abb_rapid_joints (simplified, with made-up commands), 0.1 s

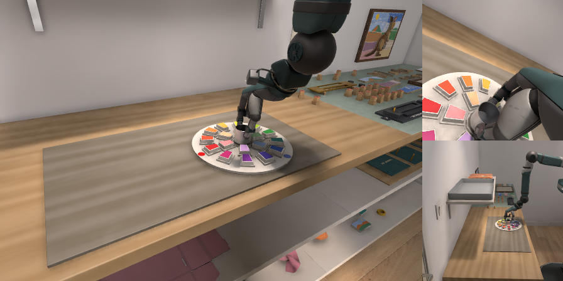R joints 3 70 110 -40 19, 560 -4 55, 9 19 -98, 95 -31 3, 20, tips 15 23 124, 15 72 125, 6 44 66. Torso joints 859. Base. Camera 134 352 318, 74 -46 -48, -51 -86 4
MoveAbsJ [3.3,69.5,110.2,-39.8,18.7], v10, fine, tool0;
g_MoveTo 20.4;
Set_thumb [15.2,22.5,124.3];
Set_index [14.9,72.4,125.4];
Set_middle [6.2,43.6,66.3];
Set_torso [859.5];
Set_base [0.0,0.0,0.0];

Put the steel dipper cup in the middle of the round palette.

MoveAbsJ [3.3,70.5,109.4,-40.0,18.7], v40, fine, tool0;
g_MoveTo 5.4;
Set_thumb [15.9,28.8,123.1];
Set_index [16.0,67.0,124.9];
Set_middle [6.2,43.6,66.2];
Set_base [-0.2,0.0,0.0];
